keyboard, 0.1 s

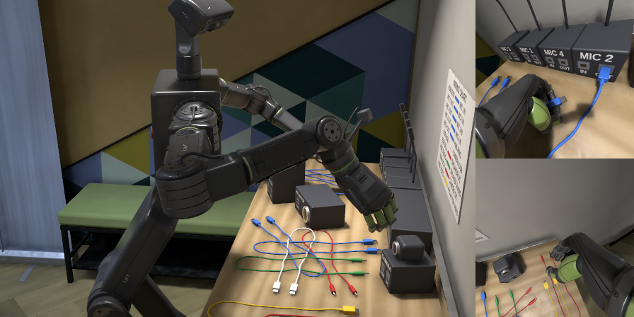R 289 504 1031, 26 84 47, 64 22 -74, 19, tips 15 30 124, 21 64 125, 4 64 125, -12 65 122, -27 67 109. L 419 798 1775, 21 94 -26, -81 2 -59, 4, tips 19 -31 107, 19 -58 108, 7 -43 71, -10 -40 63, -21 -40 56. Base. Camera 794, 0 35 94, 100 0 0

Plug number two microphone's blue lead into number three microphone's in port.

L> x4
